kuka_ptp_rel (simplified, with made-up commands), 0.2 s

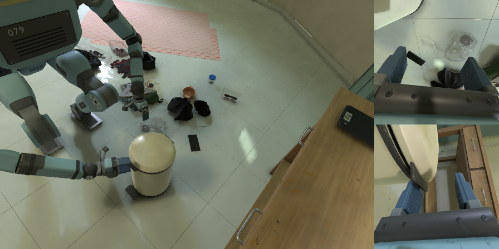R joints 41 18 -88 62 -137 -30 -85, 613 7 388, 53 85 -4, -1 5 100, 59. L joints -2 38 -34 111 24 -77 118, 397 285 371, 18 -3 -98, -96 21 -18, 94. Torso joints 9. Camera 1061 -280 1373, -32 54 -77, 75 65 14

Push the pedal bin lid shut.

R: PTP_REL {A1 -0.03, A2 -0.38, A3 -0.35, A4 -1.06, A5 -0.23, A6 -0.73, A7 0.43}
R: GRIP(59.0)
